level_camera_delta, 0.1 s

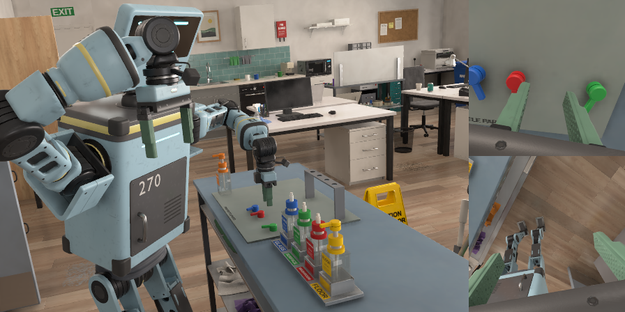R -143 180 826, 0 100 0, -49 0 -87, 110. L 77 575 1498, -1 100 0, 19 0 -98, 42. Base. Camera 1515, -2 25 97, 100 9 0

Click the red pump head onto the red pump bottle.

R500500500500500500500 L478520533500501500500 B500500500
